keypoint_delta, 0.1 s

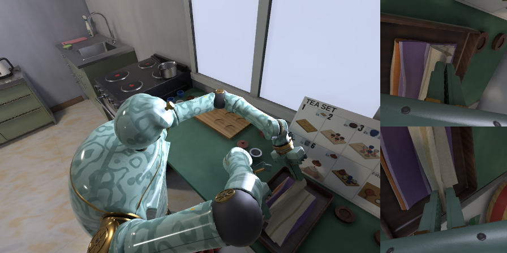R 176 663 306, 39 79 -47, 50 -61 -61, 9. L 340 663 440, 39 79 -48, 51 -62 -60, 2. Base. Camera 1519, -8 64 77, 99 12 0

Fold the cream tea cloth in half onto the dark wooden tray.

R493510509503496496495506506 L494510509496505503501499498 B500500500
